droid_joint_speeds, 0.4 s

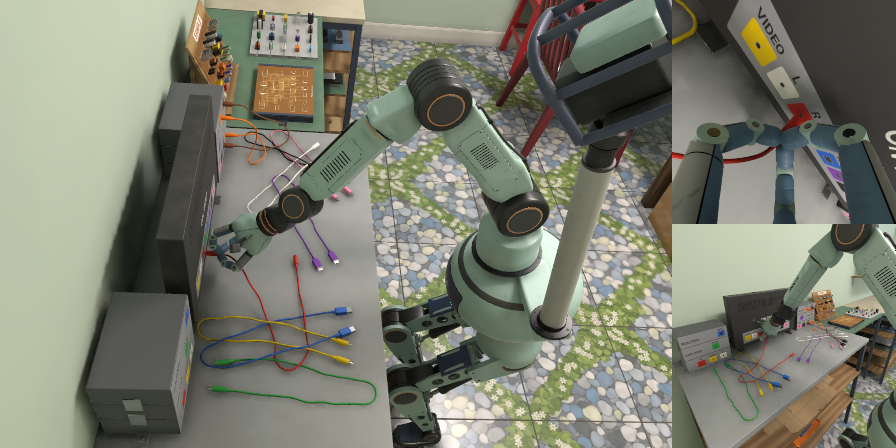R joints -8 23 108 46 -11 20, 617 58 75, 71 -2 -70, 32 -88 35, 1, tips 0 -10 132, 6 2 130, -8 5 133. Torso joints 171. Base. Camera 481 931 1123, -9 -68 -73, -100 4 9

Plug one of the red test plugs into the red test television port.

[0.00, 0.00, 0.00, -0.01, 0.01, 0.02, 1.00, 0.000, 0.005, -0.005, -0.005, -0.003, -0.005, 0.007, -0.003, -0.005, 0.000, 0.000, 0.000, 0.000]
